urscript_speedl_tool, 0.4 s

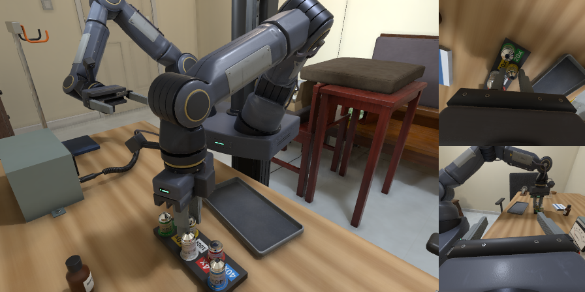R -247 220 695, 83 7 -56, -55 -7 -83, 110. L -56 333 363, 0 100 0, 42 0 91, 29. Camera 370, -1 45 89, 100 1 0

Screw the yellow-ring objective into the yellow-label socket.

speedl(in_tool([0.000, 0.000, 0.000, 0.00, 0.00, 0.00]), a=5) # right
rq_move(0) # right
speedl(in_tool([0.003, 0.000, 0.000, 0.00, -0.01, -1.66]), a=5) # left
rq_move(216) # left
